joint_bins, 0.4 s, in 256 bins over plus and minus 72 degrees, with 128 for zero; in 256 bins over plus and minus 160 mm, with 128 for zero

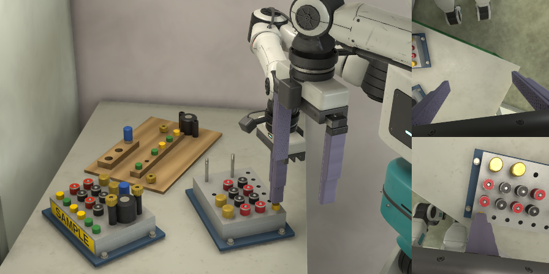R joints 106 66 -101 139 -83 88 74, 303 -239 88, 0 0 -100, -3 -100 0, 0. L joints 139 13 -111 74 -43 97 -125, 437 57 344, 0 0 -100, 0 100 0, 128. Torso joints 318. Base. Camera 946 826 894, -36 -80 -47, -91 40 1

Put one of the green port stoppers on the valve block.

139 131 131 122 140 136 126 0 128 128 128 128 128 128 128 255 128 128 128 128
